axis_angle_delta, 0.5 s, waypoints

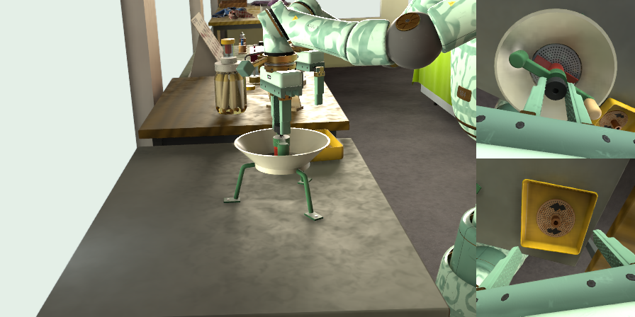R 422 -325 154, 0 0 -100, 42 -91 0, 110. L 529 -21 165, 0 0 -100, 25 -97 0, 30. Base. Camera 697 1125 494, -6 -94 -32, -100 8 -5

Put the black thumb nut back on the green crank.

left position: 0.0 0.0 -0.4; rotation: 0.00 0.00 -1.00 15.8; gripper: 0.1
base: 0.0 0.0 0.0
